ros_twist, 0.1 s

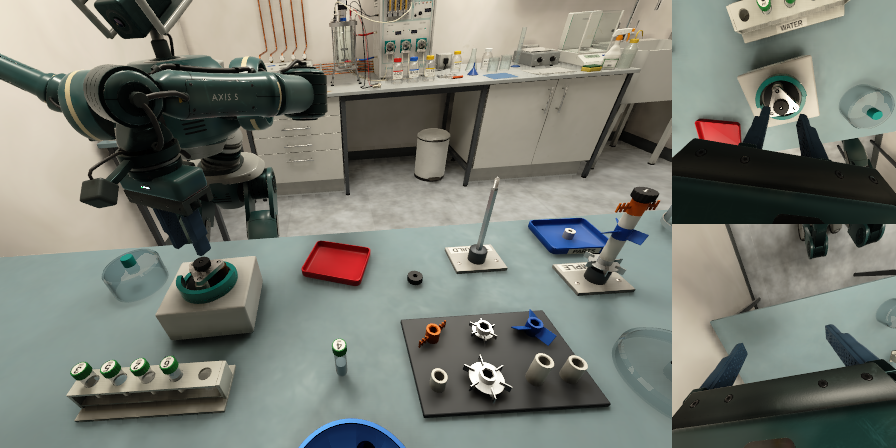R 350 -373 1083, 0 0 -100, 0 100 0, 110. L 557 195 934, 0 0 -100, -43 -90 0, 38. Base. Camera 919 426 1203, -82 -2 -57, 2 100 -7

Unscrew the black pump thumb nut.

right_twist: {linear: {x: 0.000, y: 0.000, z: 0.000}, angular: {x: 0.00, y: 0.00, z: 0.00}}
right_gripper: {position: 0.110}
left_twist: {linear: {x: 0.000, y: 0.000, z: 0.000}, angular: {x: 0.00, y: 0.00, z: 0.00}}
left_gripper: {position: 0.038}
cmd_vel: {linear: {x: 0.000, y: 0.000}, angular: {z: 0.00}}
